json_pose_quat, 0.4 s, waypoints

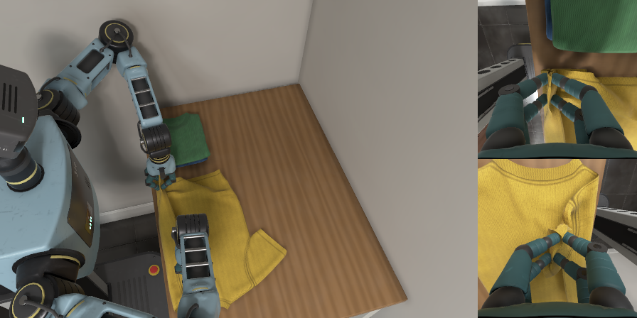R 319 -117 53, -11 0 -99, -99 2 11, 0, tips 17 -2 130, 19 11 132, -19 -1 129, -19 -16 129. L 284 178 34, -8 0 -100, 100 -2 -8, 0, tips 19 -3 128, 19 -18 130, -19 -20 129, -19 -5 128. Base. Camera 349 -473 1033, 15 55 -82, 97 -26 1
{"right": {"position": [0.319, -0.117, 0.053], "rotation": [0.039, 0.698, -0.714, -0.039], "gripper": 0.000, "thumb": [0.017, -0.002, 0.130], "index": [0.019, 0.011, 0.132], "middle": [-0.019, -0.001, 0.129], "ring": [-0.019, -0.016, 0.129]}, "left": {"position": [0.284, 0.178, 0.034], "rotation": [0.027, -0.714, -0.699, 0.027], "gripper": 0.000, "thumb": [0.019, -0.003, 0.128], "index": [0.019, -0.018, 0.130], "middle": [-0.019, -0.020, 0.129], "ring": [-0.019, -0.005, 0.128]}, "base": [0.000, 0.000, 0.000]}

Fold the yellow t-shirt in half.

{"right": {"position": [0.332, -0.117, 0.040], "rotation": [0.015, 0.700, -0.714, -0.012], "gripper": 0.001, "thumb": [0.019, 0.032, 0.101], "index": [0.019, -0.039, 0.082], "middle": [-0.019, -0.041, 0.083], "ring": [-0.019, 0.031, 0.090]}, "left": {"position": [0.288, 0.178, 0.030], "rotation": [0.012, -0.714, -0.700, 0.011], "thumb": [0.018, -0.031, 0.104], "index": [0.019, 0.030, 0.091], "middle": [-0.019, 0.028, 0.093], "ring": [-0.019, -0.042, 0.084]}}
